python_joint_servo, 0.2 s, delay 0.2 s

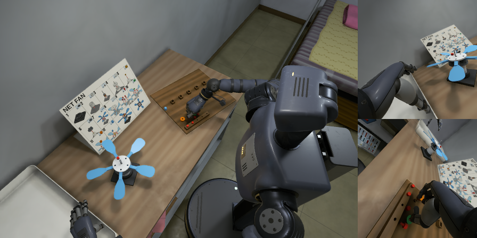R joints -47 45 31 122 78 -55 -56, 310 -392 53, 12 -8 -99, 68 73 3, 12, tips 17 27 106, 17 66 108, 6 43 74, -10 40 66, -22 39 60. L joints 48 41 -46 64 120 -47 -56, 668 213 151, 16 -54 -82, -67 55 -50, 96, tips 15 12 123, 21 -106 124, 4 -106 125, -13 -107 122, -28 -104 102. Torso joints 724. Base. Camera 358 361 1088, 2 -57 -82, -99 -11 5
right.servo_j([-0.817, 0.785, 0.546, 2.121, 1.361, -0.957, -0.970])
right.gripper.move(0.012)
right.move_thumb(0.017, 0.027, 0.106)
right.move_index(0.017, 0.066, 0.108)
right.move_middle(0.006, 0.043, 0.074)
right.move_ring(-0.010, 0.040, 0.066)
right.move_little(-0.022, 0.039, 0.060)
left.servo_j([0.834, 0.713, -0.800, 1.111, 2.101, -0.812, -0.978])
left.gripper.move(0.096)
left.move_thumb(0.015, 0.012, 0.123)
left.move_index(0.021, -0.106, 0.124)
left.move_middle(0.004, -0.106, 0.125)
left.move_ring(-0.013, -0.107, 0.122)
left.move_little(-0.028, -0.104, 0.102)
torso.move(0.724)
base.move(0.000, 0.000, 0.000)

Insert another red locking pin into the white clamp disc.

right.servo_j([-0.831, 0.759, 0.538, 2.072, 1.385, -0.939, -1.042])
right.gripper.move(0.013)
right.move_middle(0.006, 0.044, 0.073)
right.move_ring(-0.010, 0.040, 0.065)
right.move_little(-0.021, 0.039, 0.060)
left.servo_j([0.834, 0.714, -0.800, 1.112, 2.101, -0.811, -0.978])
